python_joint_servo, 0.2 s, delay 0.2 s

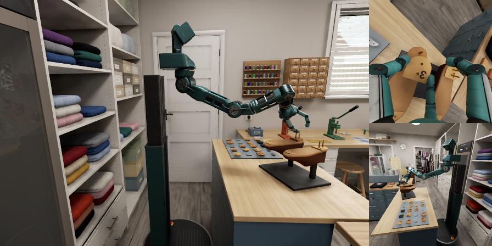R joints 23 60 59 47 -110 60, 706 -153 1171, 55 0 -83, 21 -97 14, 64, tips 0 -56 152, 39 23 153, -16 9 153. Torso joints 786. Base. Camera 141 -1209 1433, -6 98 -21, 100 6 -2
arm.servo_j([0.408, 1.041, 1.031, 0.813, -1.911, 1.051])
arm.gripper.move(0.064)
arm.move_thumb(0.000, -0.056, 0.152)
arm.move_index(0.039, 0.023, 0.153)
arm.move_middle(-0.016, 0.009, 0.153)
torso.move(0.786)
base.move(0.000, 0.000, 0.000)

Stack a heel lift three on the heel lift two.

arm.servo_j([0.438, 1.044, 1.012, 0.801, -1.880, 1.058])
arm.gripper.move(0.049)
arm.move_thumb(0.000, -0.044, 0.151)
arm.move_index(0.040, 0.023, 0.153)
arm.move_middle(-0.006, 0.004, 0.148)
